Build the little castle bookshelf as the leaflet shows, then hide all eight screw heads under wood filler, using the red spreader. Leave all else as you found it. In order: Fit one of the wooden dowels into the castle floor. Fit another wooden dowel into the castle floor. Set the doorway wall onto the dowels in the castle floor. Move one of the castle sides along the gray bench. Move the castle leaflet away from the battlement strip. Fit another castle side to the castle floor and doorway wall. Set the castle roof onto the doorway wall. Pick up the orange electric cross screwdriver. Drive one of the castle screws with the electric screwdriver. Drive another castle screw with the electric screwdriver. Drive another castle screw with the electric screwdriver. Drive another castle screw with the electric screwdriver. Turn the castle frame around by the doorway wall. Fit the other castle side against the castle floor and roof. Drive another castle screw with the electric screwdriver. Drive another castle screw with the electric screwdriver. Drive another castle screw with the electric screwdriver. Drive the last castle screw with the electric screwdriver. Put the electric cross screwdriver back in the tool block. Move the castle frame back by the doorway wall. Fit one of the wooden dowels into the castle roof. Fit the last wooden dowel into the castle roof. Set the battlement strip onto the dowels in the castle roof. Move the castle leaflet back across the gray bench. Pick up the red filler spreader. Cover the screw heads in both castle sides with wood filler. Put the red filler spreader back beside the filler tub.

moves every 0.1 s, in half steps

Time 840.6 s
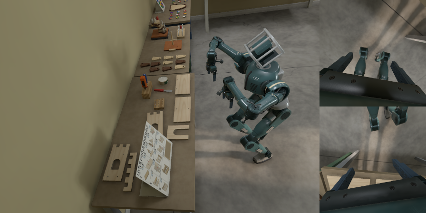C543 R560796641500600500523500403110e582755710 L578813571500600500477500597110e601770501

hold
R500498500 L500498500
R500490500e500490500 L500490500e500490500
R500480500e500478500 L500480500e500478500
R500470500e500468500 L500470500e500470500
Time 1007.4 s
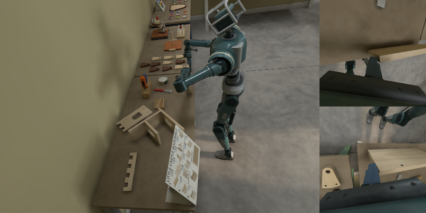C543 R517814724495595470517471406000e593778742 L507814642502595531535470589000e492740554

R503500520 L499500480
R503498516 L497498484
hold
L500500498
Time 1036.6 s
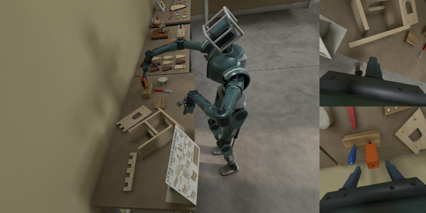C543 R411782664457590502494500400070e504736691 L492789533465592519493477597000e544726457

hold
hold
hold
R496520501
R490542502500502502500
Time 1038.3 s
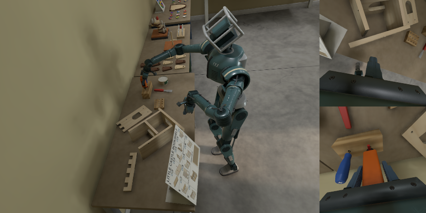C543 R405802664457590503492500400050e500744684 L492789533465592519493477597000e544726457

R500500500500500500460
R500500500500500500490
R500500498500500500490
R500500498500500500490
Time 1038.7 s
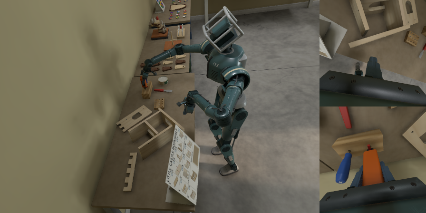C543 R405802664457590504492500400042e500744684 L492789533465592519493477597000e544726457

hold
hold
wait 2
R500494500 L492502503496508499540
R500484500 L485504507492518499540
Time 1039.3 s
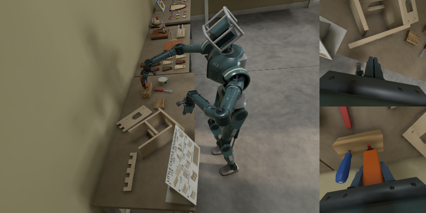C543 R405802664457590504492501400042e500744684 L491789534467592519497479598006e543725457

R500466500 L471506511484532499540
R500452500 L464508514477544498535
R500440500e502472510 L458508517475552498500
R500438500e499470508 L456510518475552498500
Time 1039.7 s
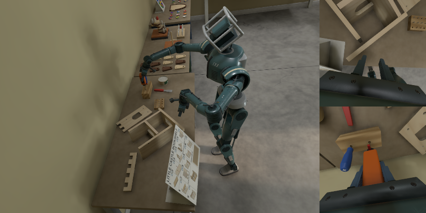C543 R405791664456590503492500400042e500740686 L483791537473595514529494596042e533724463

R502434498 L456510518475552498500
R502436500 L456510518475552498500
R500442500 L456508516475552498500
R500454500 L456508516475552498500e454486552
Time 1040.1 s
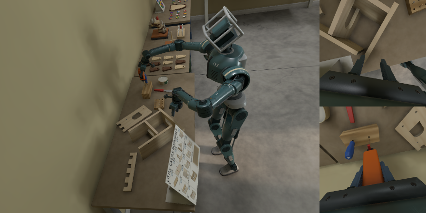C543 R405779664457590503492500400042e500735686 L473793541479598505562509578045e522722473

R500472500 L454508516475552498500
L454508516475552498500
L454508516475552498500
L456510518475552498500
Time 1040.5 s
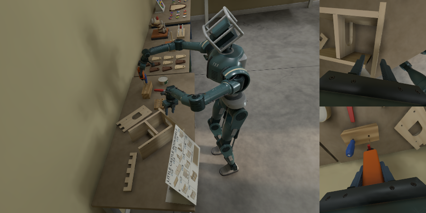C543 R405777664457590503492500400042e500734686 L463795544481598495587520545045e514720485

L456510516475552498500
L454508516475552498500
L452506516475552498500e475494557
L452506518475552498500
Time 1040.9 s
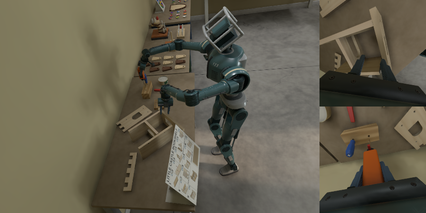C543 R405777664457590504492500400042e500734686 L453797548478596485597523505045e507720497

L452506518476552500500
L452508516476552500500
L452508516475552498500
L452508518475552498500
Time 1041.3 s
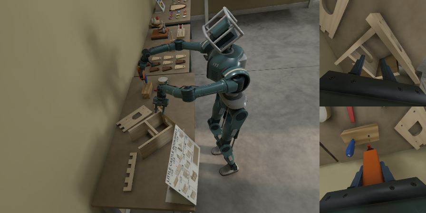C543 R405777664457590503492500400042e500734686 L443798551472593477592518464045e504722508

L450506519475552498500
L450506519475552498500e492510550
L452506518475552498500e494506550
L454506518476550500500
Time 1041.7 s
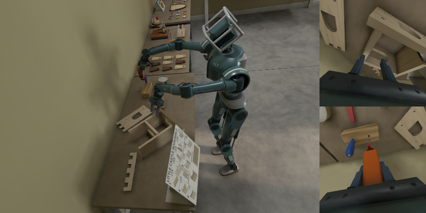C543 R405777664457590503492500400042e500734686 L432800555464589472571507430045e502724519

L464504514482538499500
L477504510488526500500
L489502504
L496500501500504500500
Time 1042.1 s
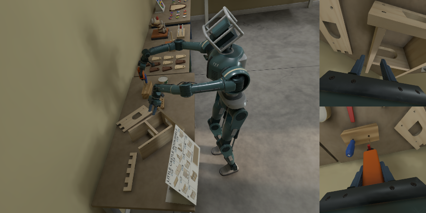C543 R405777664457590503492500400042e500734686 L428801557459587471559501419045e501726525

hold
L502500500500500500500
L502502500
L502518500
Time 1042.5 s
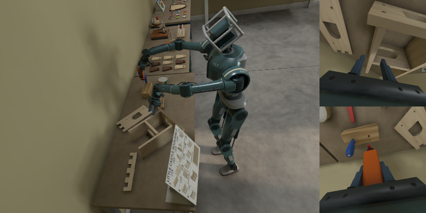C543 R405777664457590503492500400042e500734686 L428801557459587472559501419045e501726524

L502538500
L500554500
L500562500
L502558502
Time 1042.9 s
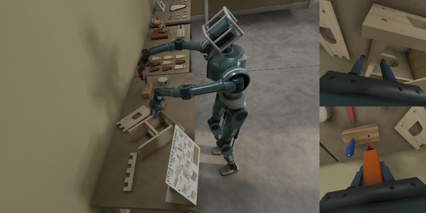C543 R405777664457590503492500400042e500734686 L428813557460587471559501419045e502734527

L502546500
L500532500
L500518500
L500508500
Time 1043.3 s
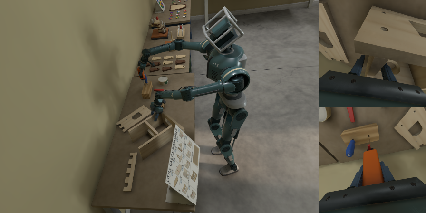C543 R405777664457590503492500400042e500734686 L428819557460587471559501419045e502739529

L500502500
hold
L500500500500500500460
L500500500500500500460
L502500500500500500460
